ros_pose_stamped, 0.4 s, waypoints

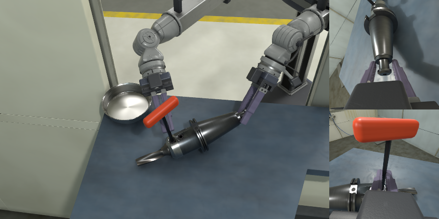R 857 168 125, 34 83 -44, 89 -44 -14, 7. L 655 231 69, 72 14 -68, -34 -77 -53, 35. Camera 1184 697 930, -34 -55 -76, -81 59 -6
right_pose: {position: {x: 0.8569, y: 0.1685, z: 0.1246}, orientation: {x: -0.740, y: -0.416, z: -0.414, w: 0.329}}
right_gripper: {position: 0.0071}
left_pose: {position: {x: 0.6548, y: 0.2314, z: 0.0687}, orientation: {x: -0.873, y: 0.276, z: -0.353, w: 0.193}}
left_gripper: {position: 0.0352}

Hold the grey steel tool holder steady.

right_pose: {position: {x: 0.8534, y: 0.1649, z: 0.1195}, orientation: {x: -0.801, y: -0.303, z: -0.439, w: 0.271}}
right_gripper: {position: 0.0004}
left_pose: {position: {x: 0.6560, y: 0.2304, z: 0.0694}, orientation: {x: -0.872, y: 0.276, z: -0.355, w: 0.193}}
left_gripper: {position: 0.0005}
